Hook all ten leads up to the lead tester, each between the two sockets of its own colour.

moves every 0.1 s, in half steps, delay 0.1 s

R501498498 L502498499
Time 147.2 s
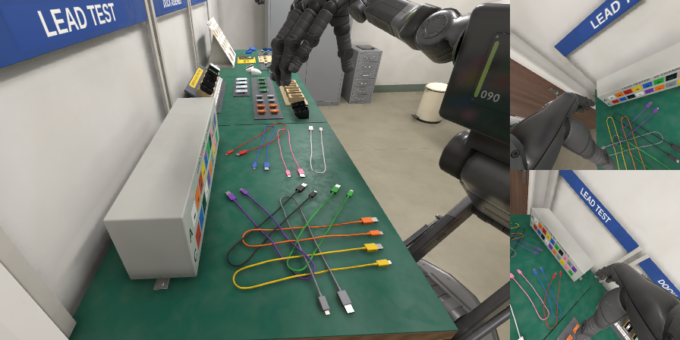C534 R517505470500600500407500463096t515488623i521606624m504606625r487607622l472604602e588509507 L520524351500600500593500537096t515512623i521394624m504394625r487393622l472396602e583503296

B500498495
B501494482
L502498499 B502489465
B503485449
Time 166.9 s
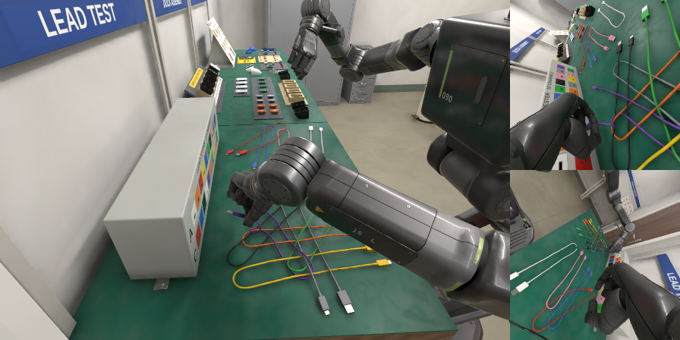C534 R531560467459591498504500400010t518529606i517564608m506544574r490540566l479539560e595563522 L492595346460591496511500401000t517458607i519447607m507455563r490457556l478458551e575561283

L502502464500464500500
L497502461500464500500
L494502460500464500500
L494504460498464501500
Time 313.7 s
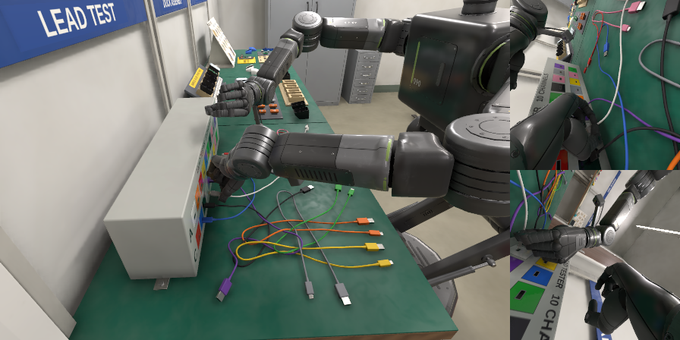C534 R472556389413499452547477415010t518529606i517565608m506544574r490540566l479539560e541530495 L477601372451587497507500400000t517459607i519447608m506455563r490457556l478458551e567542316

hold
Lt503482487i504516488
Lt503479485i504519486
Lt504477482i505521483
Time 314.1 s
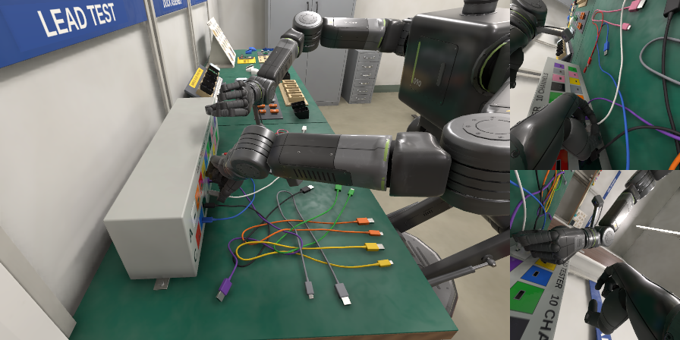C534 R472556389413499452547477415010t518529606i517565608m506544574r490540566l479539560e541530495 L476601372451587497507500400000t518459607i519447608m506455563r490457556l478458551e567543316

Lt505474479i506523481
Lt505472476i506525478
Lt506470472i507527474
hold
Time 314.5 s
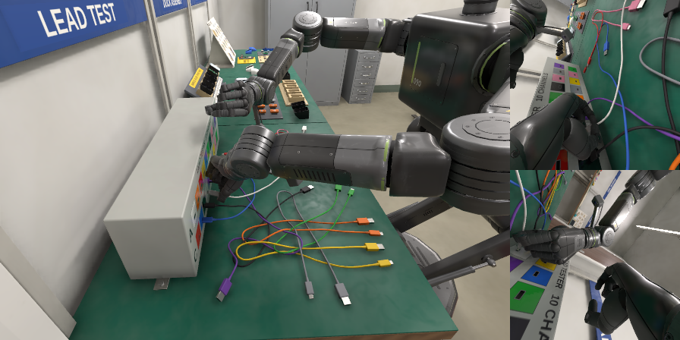C534 R472556389413499452547477415010t518529606i517565608m506544574r490540566l479539560e541530495 L476601372451587497507500400000t518458607i519448608m506455563r490457556l478458551e567543317

hold
hold
hold
hold
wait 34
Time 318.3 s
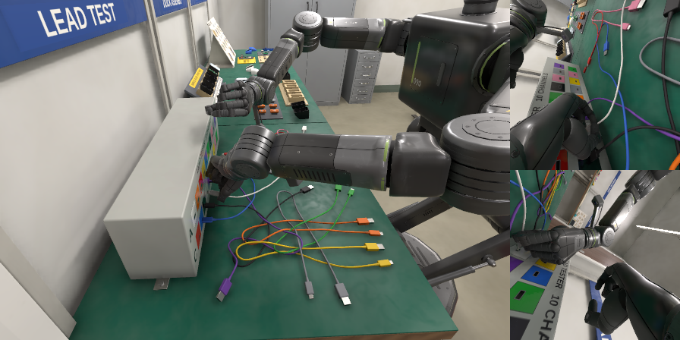C534 R472556389413499452547477415010t518529606i517565608m506544574r490540566l479539560e541530495 L476601372451587497507500400000t518457607i519447608m506455563r490457556l478458551e567543317

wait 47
L500494500
L502494501
L504496501
L513496502e505490494
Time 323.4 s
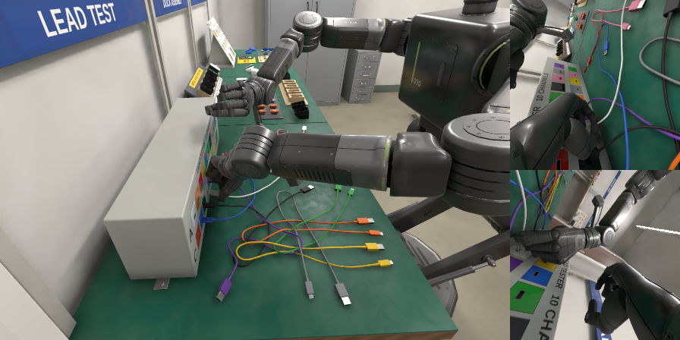C534 R472556389413499452547477415010t518529606i517565608m506544574r490540566l479539560e541530495 L476601371451587497507500400000t518457607i519447608m506455563r490457556l478458551e567543316

L534488500500502494500t506473476i507526477m500500499r500500499
L558476497500504487500t505477481i506523482m500499498r499499498l500499499
L576468481502504485500t504480484i505520485m500499497l500499498
L587464463501504489500t503483488i504516489m500499498l500499499
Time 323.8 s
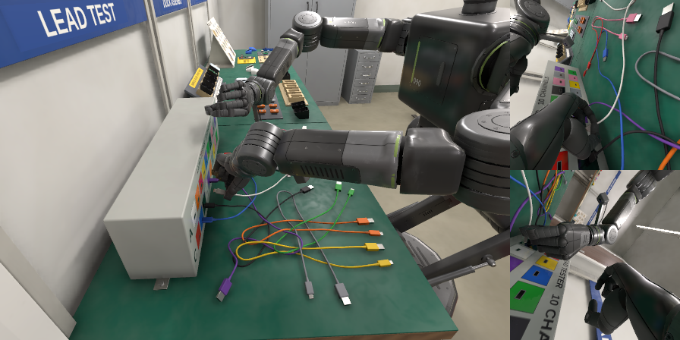C534 R472556389413499451547477415010t518529606i517565608m506544574r490540566l479539560e541530495 L482599371454589497506500400000t517457607i519447608m506455562r490456555l478458550e570540313

L588464444500502494500t503481485i504518486m500500501
L580468438t504478482i505521483r500500501l501501501
L551482462t505475479i506523480m500501502
L518500499t506473476i507525477
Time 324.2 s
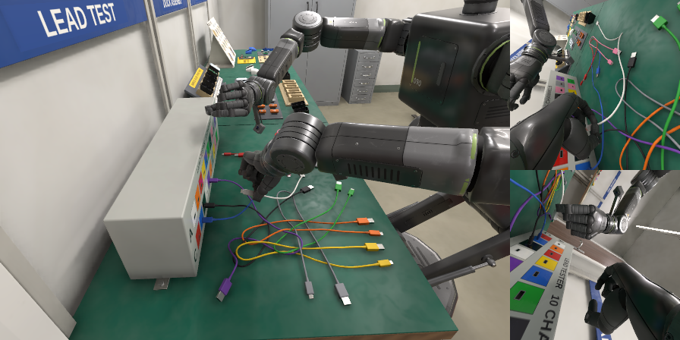C534 R472556389413499451548477415010t518529606i517565608m506544574r490540566l479539560e541530495 L498593361459591498505500400000t517458607i519447608m506454561r489456555l477457550e584536302

L482518539
L456526561t504476481i505522482m500499499r500500499l500499500
L445528560499502504500t504480485i505519486m500499498l500499499
L443524547500500508500t503484488i504516489m500500499
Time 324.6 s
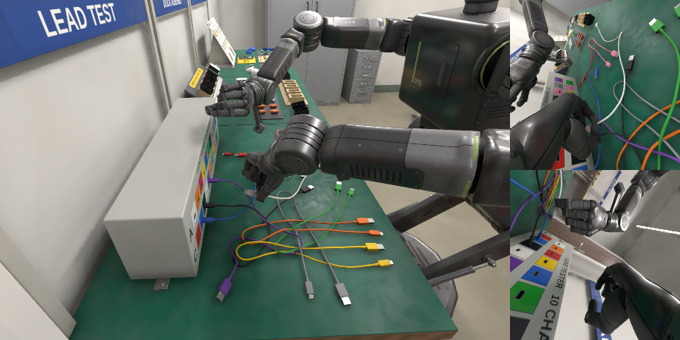C534 R472556389413499452547477415010t518529606i517565608m506544574r490540566l479539560e541530495 L497596366459591499504500400000t517458607i519448608m506455562r490456555l478458550e580537304

L450520530499500511500t503480485i504518486l501500500
L460512518499500511500t503482486i504517487m500501501
L478506509500500508500t503482487m500500501r500500501
Lt503483488i504516489l500501501
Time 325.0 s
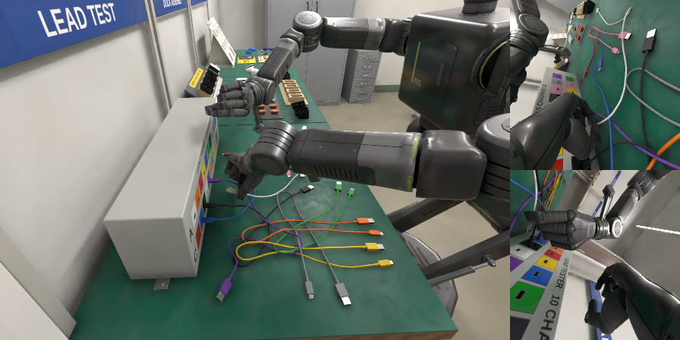C534 R472556389413499452547477415010t518529606i517565608m506544574r490540566l479539560e541530495 L486600372454589498504500400000t517458608i519447609m507455561r490456555l478457550e572540311

hold
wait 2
Lm500500501
hold
hold
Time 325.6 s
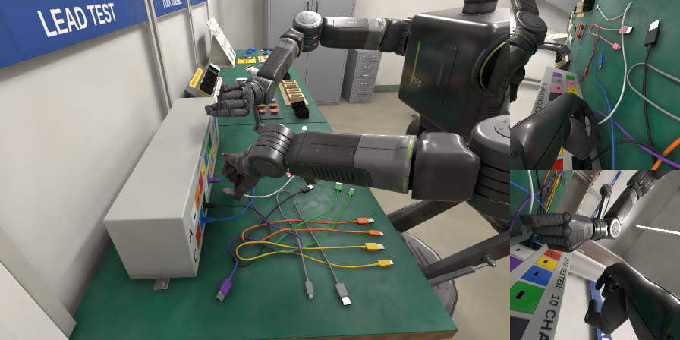C534 R472556389413499452547477415010t518529606i517565608m506544574r490540566l479539560e541530495 L485601373453588499504501400000t517458608i519447609m507455562r490456556l478458551e572541311

R502494529 L514478510498500494500
R500494556 L526462523499500490500
R500492582e512480555 L523462554501498489500
R500492584e514478554 L512478580502494491500
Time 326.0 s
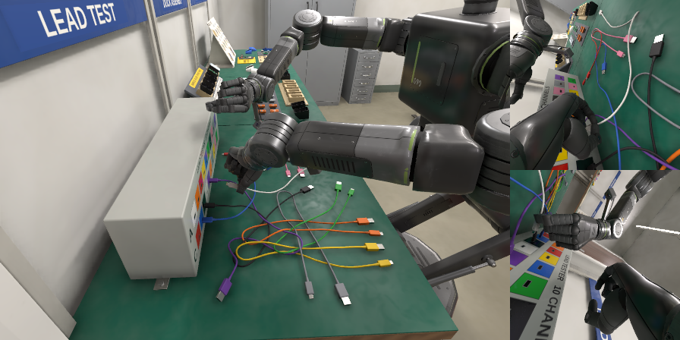C534 R471555396412499452547477415010t518529606i517565608m506544574r490540566l479539560e542529499 L488596375456590499504500400000t517458608i519447609m507455563r490456556l478458551e572538311

R499492571e513482544 L499492594500494494500e452476548
R499496552 L492504592499494498500e453482552
R500494527 L490522570
L492542544500496500500t503481486i504517487
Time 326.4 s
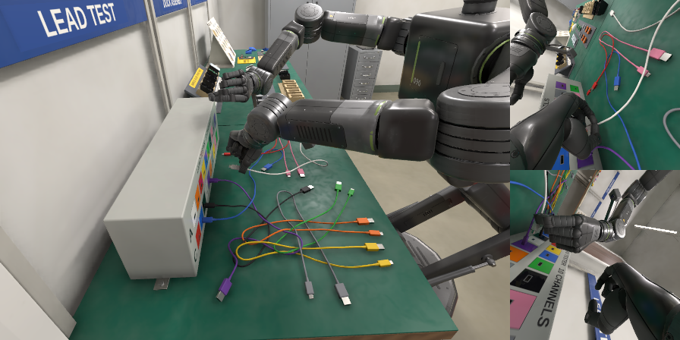C534 R471554409413499452547477415010t518529606i517565608m506544574r490540566l479539560e544525508 L487596393460592497508500400000t517458608i519447609m507455563r490456556l478458551e564534319

L494548521500498500500t503483488i504516489
R502498499 L496542507
L498530501
L501520498
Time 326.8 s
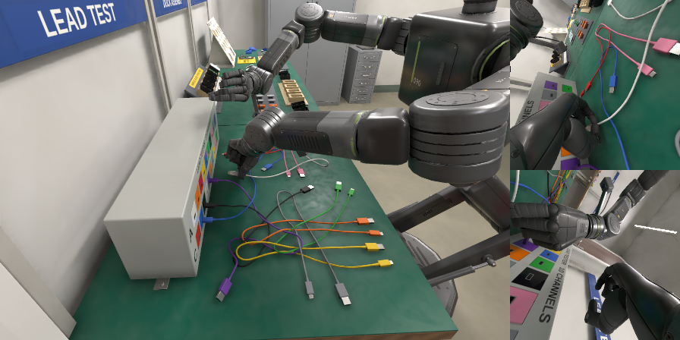C534 R471554409413499451547477415010t518529606i517565608m506544574r490540566l479539560e545525509 L486605397460592497509500400000t517458608i519447609m507455563r490456556l478458551e560538324

L503508495
L502502491
L502500493
hold
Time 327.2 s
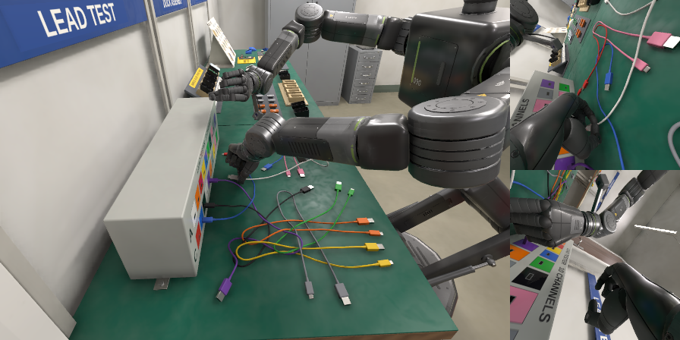C534 R471554409413499452547477415010t518529606i517565608m506544574r490540566l479539560e545525509 L486607396460591497509501400000t517458608i519447609m507455563r490456556l478458551e560539324

hold
L502500499
hold
R504498499
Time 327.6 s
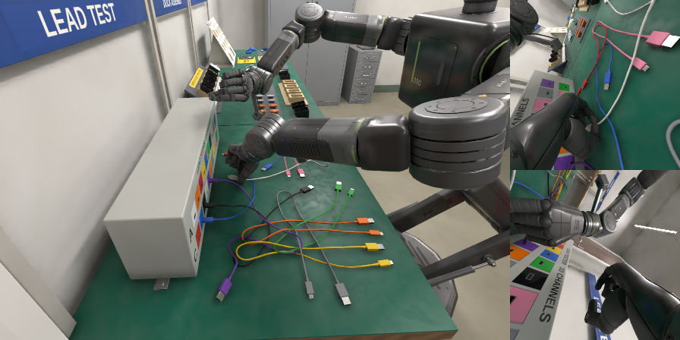C534 R471554409413499452547477415010t518529606i517565608m506544574r490540566l479539560e545525509 L486607396460592497509501400000t517458608i519447609m507455563r490456556l478458551e561540324

Lt504480485i505519486
Lt504477482i505521483
Lt505475479i506523480
Lt504478483i505520484m500500499r500500499
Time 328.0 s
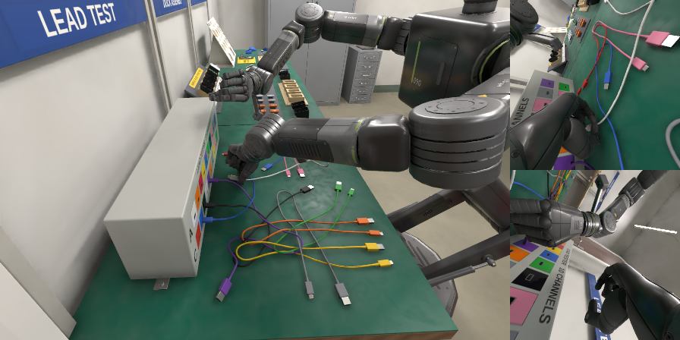C534 R471555409413499452547477415010t518529606i517565608m506544574r490540566l479539560e545525509 L486607396460592497509500400000t517458608i519448609m507455563r490456556l478458551e561540324

Lt503482487i504517488
Lt503483488i504516489
hold
Lt503482487i504517488m500500501r500500501
Lt502489491i502510492m500500502r500502502l501500501
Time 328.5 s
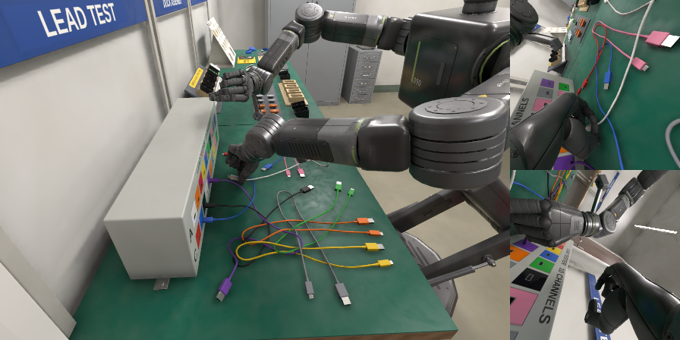C534 R471555409413499451547477415010t518529606i517565608m506544574r490540566l479539560e545525509 L486607396460592497509500400000t517458608i519447609m507455562r490457555l478458550e561540324

Lt501502497i500497497m500502507r500502506l501501503
Lt500511500i498490499m500500508r500503507l501502508
Lt500512500i498489500m500502508r500501508l501502505
Lt500511500m500500503
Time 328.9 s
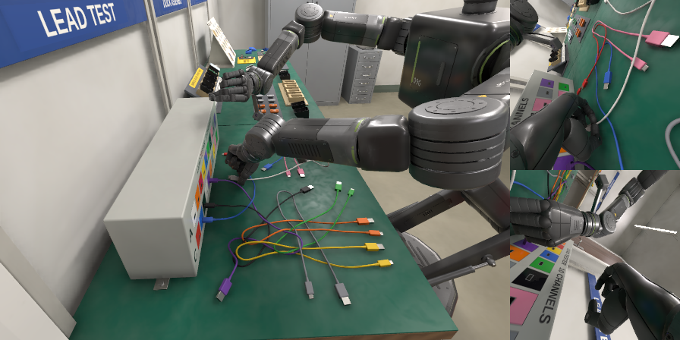C534 R471555409413499452547477415010t518529606i517565608m506544574r490540566l479539560e545525509 L486607395460592497509500400000t518461606i519444607m507456568r490459561l478460554e561540324

Lt500504499m500500502r500500502l500500502
Lm500500503r500500501
Lt500499500i500501500
Li500501500
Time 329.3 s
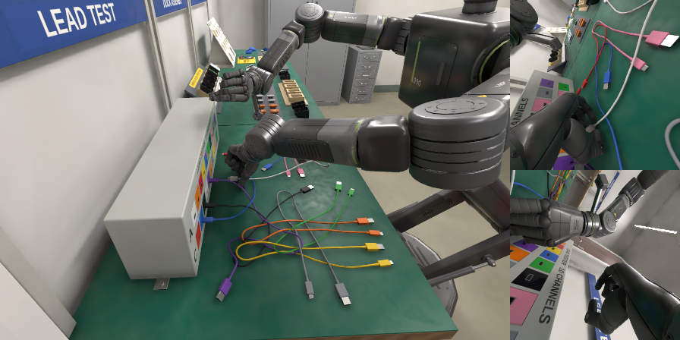C534 R471555409413499452547477415010t518529606i517565608m506544574r490540566l479539560e545525509 L486607396460592497509500400010t518471606i518435608m507456573r490460565l478461558e561540324

L502494499l501500501
L502478499
L502462501
L505448503
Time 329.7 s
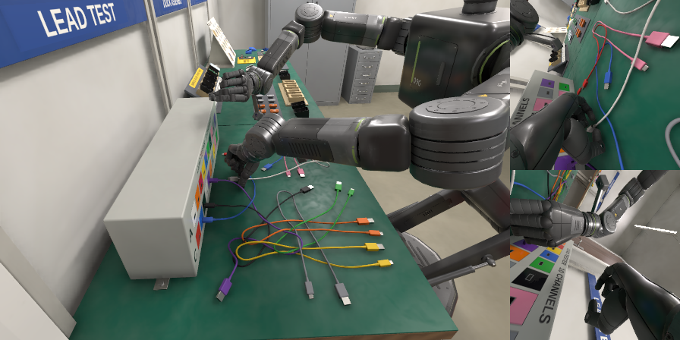C534 R471555409413499452547477415010t518529606i517565608m506544574r490540566l479539560e545525509 L486606395460592497509500400009t518470606i518436608m507457575r490460566l479461559e561539323

L507446502
L506450500
L504460501
hold
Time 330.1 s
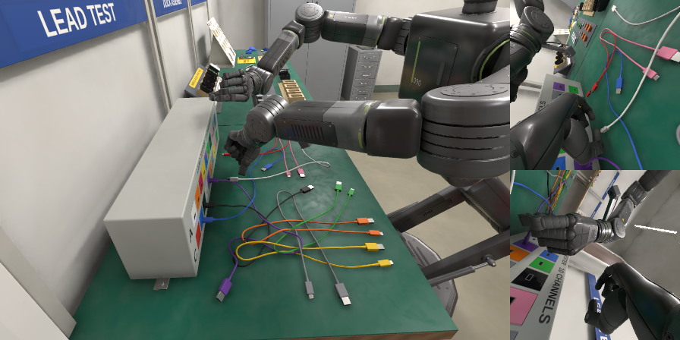C534 R471554409413499452547477415010t518529606i517565608m506544574r490540566l479539560e545525509 L487596396460591497509501400009t518470606i518436608m507457575r490460566l479460560e562534322

L502490501
hold
hold
hold
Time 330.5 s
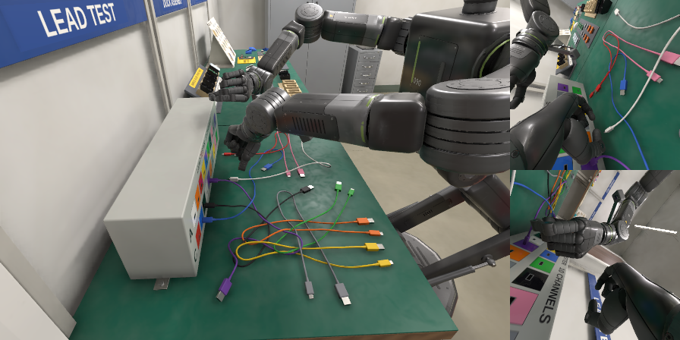C534 R471555409413499452547477415010t518529606i517565608m506544574r490540566l479539560e545525509 L487594395460592497509500400009t518470606i518436608m507457575r490460566l479460560e562533322

L491518511500506500500t500497500i500503500
L479538521500512500500t500496500i501505500
L476548524500514500500t500496500i501505500
L479542521501514502500t500497500i501505500
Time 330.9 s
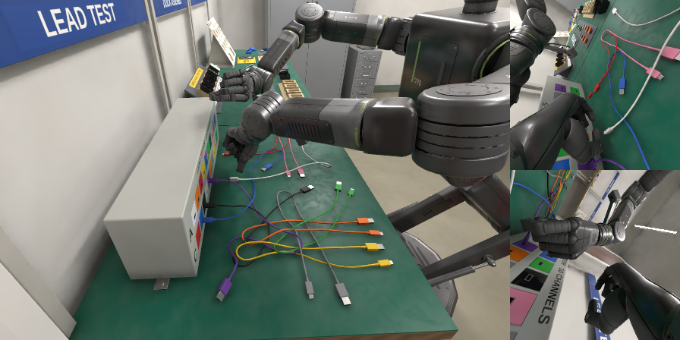C534 R471554409413499452547477415010t518529606i517565608m506544574r490540566l479539560e545525509 L485598397460592498505501400005t518468606i518439608m507457575r490460566l479460560e560536324

L489534512i500505500
L497528503t500498500i500505500
L500516494498500501500t500498500i501505500
L501508489t500497500
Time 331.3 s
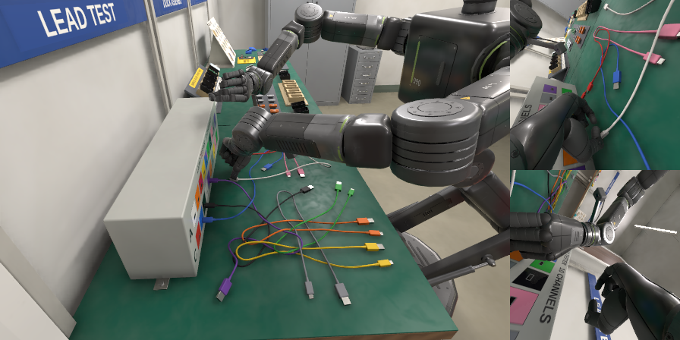C534 R471555409413499452547477415010t518529606i517565608m506544574r490540566l479539560e545525509 L482605400460591501499501400000t518465606i519445608m507457575r490460566l479460560e558542329

L502506485t500498501i500503499
L501504483500500500500t500499502
L502504480t501499502
L502504480t500499502
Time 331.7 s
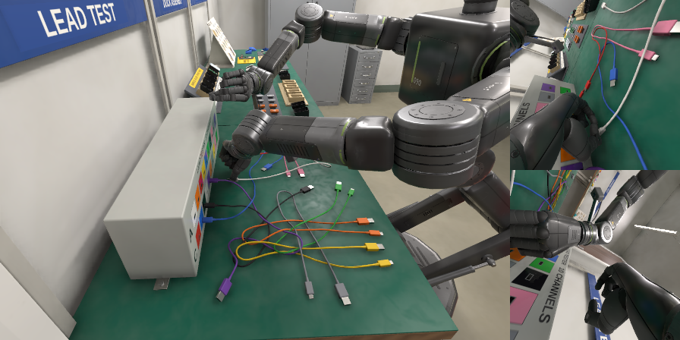C534 R471554409413499452547477415010t518529606i517565608m506544574r490540566l479539560e545525509 L481606398459591501499500400000t517459604i519448608m507457575r490460566l479460560e558543328

L502506480t500499502
L503508482t502496498i502508495m500500498r500500499l500500499
L502504485t503490494i503513492m500500497r500500497l500500497
L502502487t502495497i501508495m500500497l501500497
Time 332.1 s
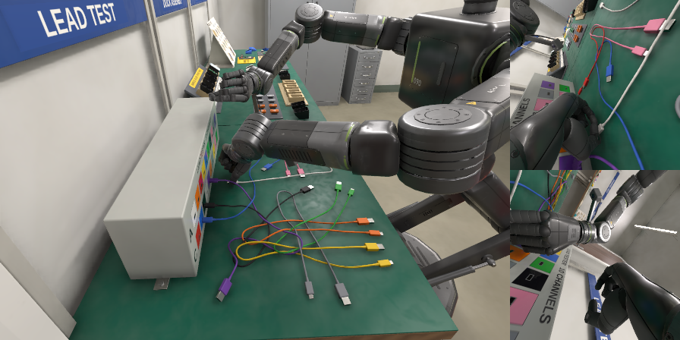C534 R471555409413499452547477415010t518529606i517565608m506544574r490540566l479539560e545525509 L481607395459591501499500400000t517458605i520448608m507457574r490460566l479460559e559544326

L503502489t502493496i501509494m500500497r500500497
Lt504482488i504519486m500500497r500500497l500500498
Lt506473477i507526475m500500497l500500498
Lt507473477m500500497r500500497l500500498
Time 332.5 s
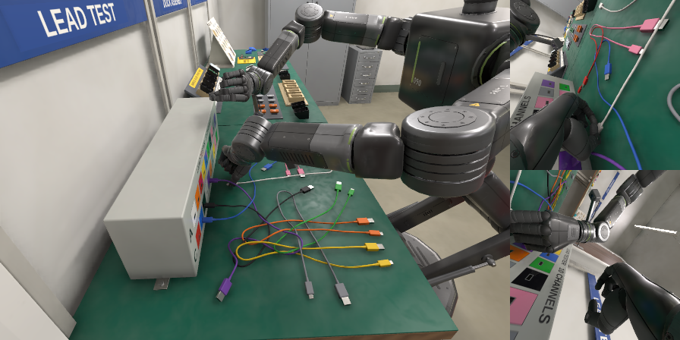C534 R471555409413499452547477415010t518529606i517565608m506544574r490540566l479539560e545525509 L482607393459591501499501400000t516458605i519449607m507457570r490460562l479460556e560544326

Lm500500497r500500497l500499498
Lt507473476i507526474m500500497l500499498
Li507527474m500500497r500499498l500499498
Lm500500497r500499498l500499498
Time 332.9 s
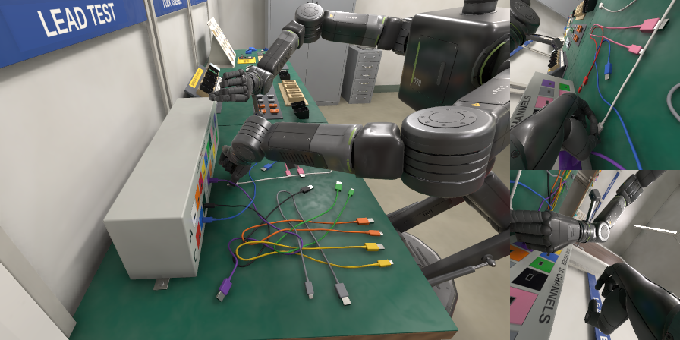C534 R471555409413499452547477415010t518529606i517565608m506544574r490540566l479539560e545525509 L482607393459591501499501400000t516457605i519449607m507456567r490460559l479460554e560544325

Lt507473476m500499498
Lr500499499
L502502499m500499499
Lr499499499
Lr499499499
L504492499t506475479i506525477m500500501r500499500
L506472500t504488490i503513489m500501505r500501504l500500502
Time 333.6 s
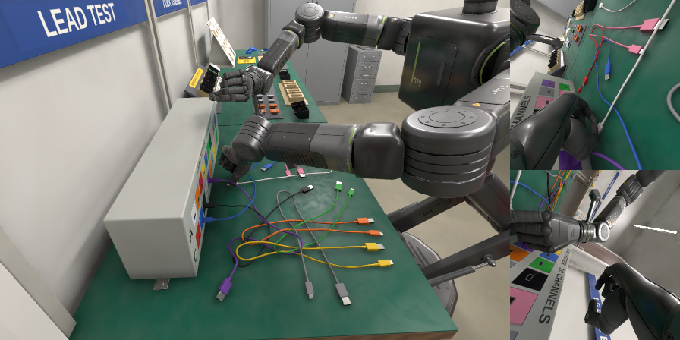C534 R471555409413499452547477415010t518529606i517565608m506544574r490540566l479539560e545525509 L482607393459591501499501400000t516457605i519449608m507455563r490458556l478458551e560544326

L512452505t502504499i500496498m499501509r500502508l501503505
L522442510t501511502i498489500m499499508l500502504
L529448512m500500505
L524458510t500507502m500501503r500500502l500500502
